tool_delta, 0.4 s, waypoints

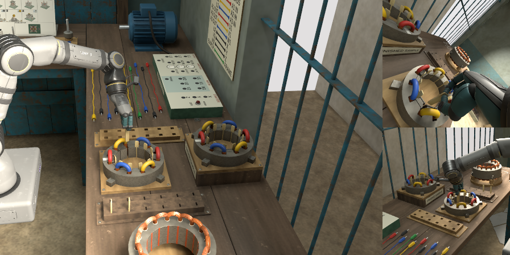R -153 717 1107, 3 100 -8, 39 -9 -92, 0, tips 14 32 90, 17 44 91, 5 37 53. Base. Camera 1637, 4 53 85, 100 -7 0

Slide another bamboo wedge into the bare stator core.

R499499507499500502501t501505498i500495497m500500500 B500500500
